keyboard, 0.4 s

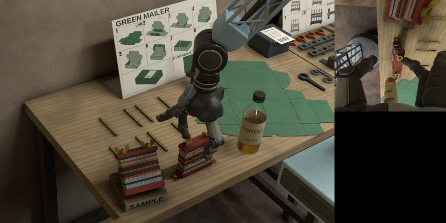R 151 892 1069, 0 100 1, -59 -1 80, 68, tips 0 -47 174, 30 122 159, 0 44 177, -30 125 157. Base. Camera 1030, 5 60 80, 100 -8 0

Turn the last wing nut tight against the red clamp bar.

> d23 s28 z3 middle 0 1 0
